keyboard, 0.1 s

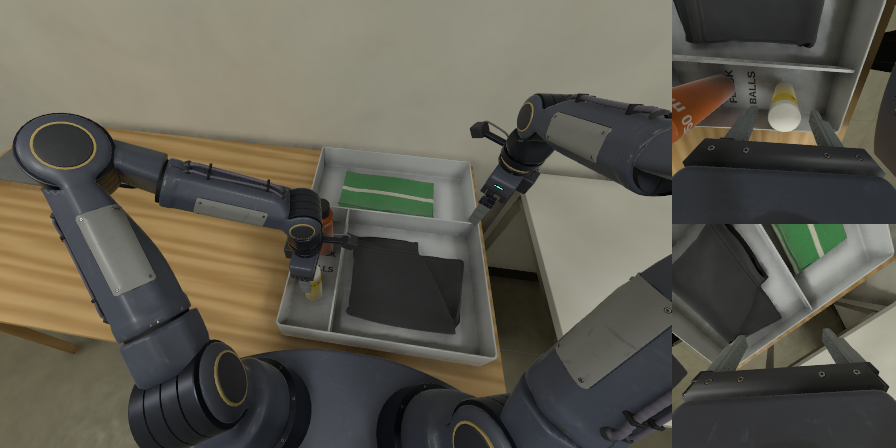R 328 507 417, 1 100 10, 64 -8 77, 110. L -59 640 313, 0 100 0, -18 0 -98, 75. Base. Head 8 55. Camera 778, 0 82 57, 100 0 0

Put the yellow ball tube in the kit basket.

L> r10
